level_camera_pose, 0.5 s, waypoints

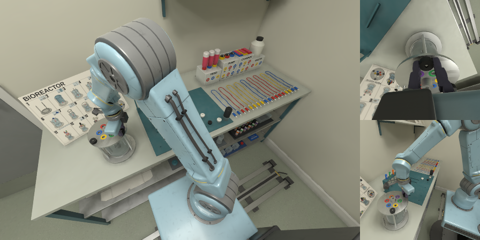R -261 520 374, 0 100 0, -3 0 -100, 24. Base. Camera 710, 0 78 63, 100 0 0
R435630344500600500497500400024 B500500500

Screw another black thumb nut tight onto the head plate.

R435630344500600500497500400036
